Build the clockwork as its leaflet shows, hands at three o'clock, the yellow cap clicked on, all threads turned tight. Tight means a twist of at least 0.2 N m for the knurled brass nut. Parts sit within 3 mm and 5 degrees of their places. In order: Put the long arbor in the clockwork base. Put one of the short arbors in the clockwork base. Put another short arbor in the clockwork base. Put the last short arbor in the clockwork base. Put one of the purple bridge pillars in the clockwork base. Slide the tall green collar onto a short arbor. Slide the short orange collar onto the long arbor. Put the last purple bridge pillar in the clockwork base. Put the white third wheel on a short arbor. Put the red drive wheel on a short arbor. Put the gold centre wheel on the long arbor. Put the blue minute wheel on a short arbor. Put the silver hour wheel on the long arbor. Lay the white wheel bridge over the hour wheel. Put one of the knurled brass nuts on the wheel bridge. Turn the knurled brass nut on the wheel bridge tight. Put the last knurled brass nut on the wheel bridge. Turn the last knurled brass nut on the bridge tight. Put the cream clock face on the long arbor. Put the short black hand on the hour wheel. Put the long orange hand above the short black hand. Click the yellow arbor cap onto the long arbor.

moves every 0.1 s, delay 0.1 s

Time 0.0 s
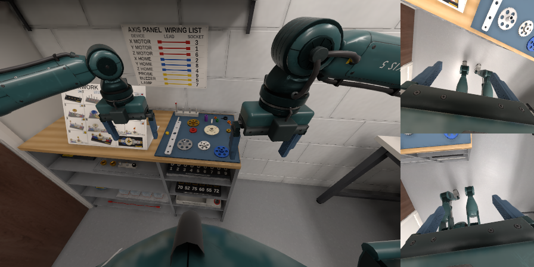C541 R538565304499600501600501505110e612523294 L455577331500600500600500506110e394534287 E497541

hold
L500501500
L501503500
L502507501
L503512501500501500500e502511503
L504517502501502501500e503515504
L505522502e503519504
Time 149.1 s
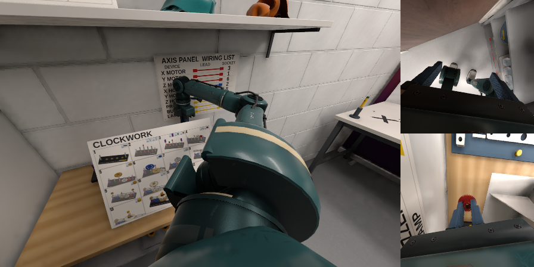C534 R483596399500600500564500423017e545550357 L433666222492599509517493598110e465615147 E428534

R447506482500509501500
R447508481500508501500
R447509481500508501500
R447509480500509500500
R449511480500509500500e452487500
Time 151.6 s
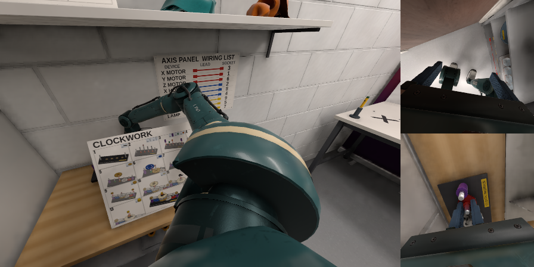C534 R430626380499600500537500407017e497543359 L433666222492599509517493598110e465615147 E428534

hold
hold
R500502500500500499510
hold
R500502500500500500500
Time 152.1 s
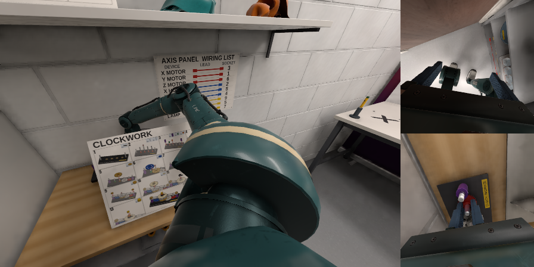C534 R430627380499600500537500407017e496543359 L433666222492599509517493598110e465615147 E428534

hold
R501494500
R501480500e505489501
R500466500e508483501
R499457500
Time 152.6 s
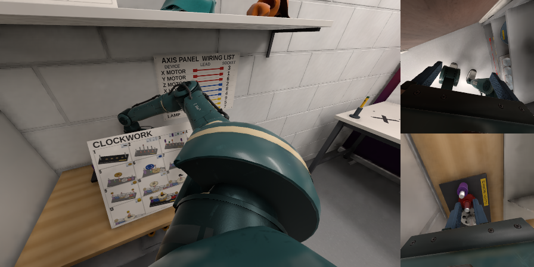C534 R430622380499600500537500407027e497542359 L433666222492599509517493598110e465615147 E428534

R507459503500500500513
R519465508
R533474513
R542480517
R548484520
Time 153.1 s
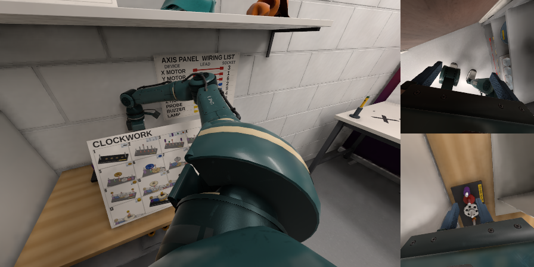C534 R439604383499600500537501407040e508536361 L433666222492599509517493598110e465615147 E428534

R550487521
R550489520
R550490520
R550491521
R551493521
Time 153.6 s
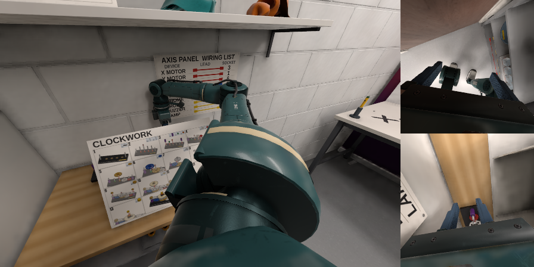C534 R463598393498600500537501407040e532542361 L433666222492599509517493598110e465615147 E428534

R551496520
R551499520
R552503519
R552507518e523519488
R552511516
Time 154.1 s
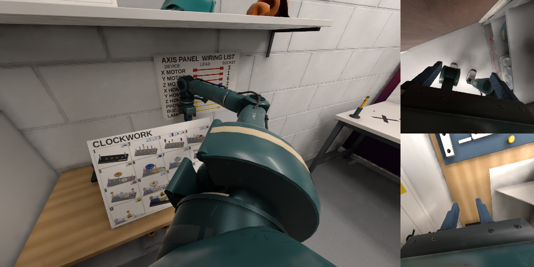C534 R492597404498600500537501407040e548551355 L433666222492599509517493598110e465615147 E428534

R550515514
R552518512
R551518511
R551519510
R551519509e514510489
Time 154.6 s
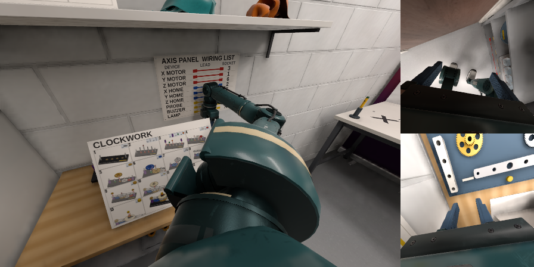C534 R519606411498600500537501407040e559559348 L433666222492599509517493598110e465615147 E428534

R551520507e513511488
R550521506e512509488
R547522504
R541522503
R530520502
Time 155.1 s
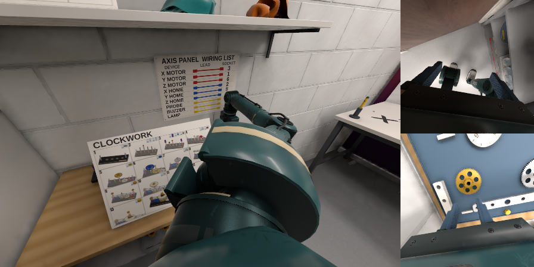C534 R545617414498600500537501407040e566564342 L433666222492599509517493598110e465615147 E428534

R518518501
R508512501
R503506500
hold
hold
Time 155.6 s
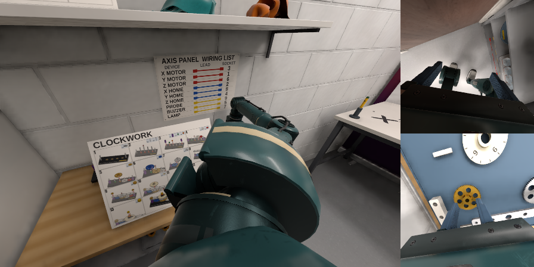C534 R552624414499600501537501407040e567565340 L433666222492599509517493598110e465615147 E428534

hold
R500507500
R500515500
R500519500
R500517500
R499510500
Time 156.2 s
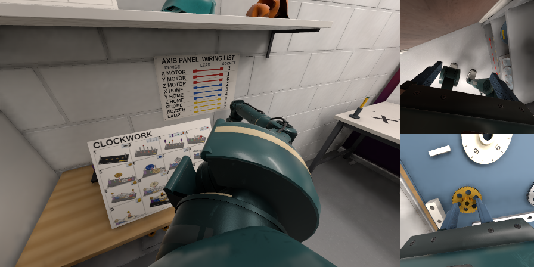C534 R552628414499600501537501407040e566567340 L433666222492599509517493598110e465615147 E428534

R500504500
hold
R500500500500500500461
hold
hold
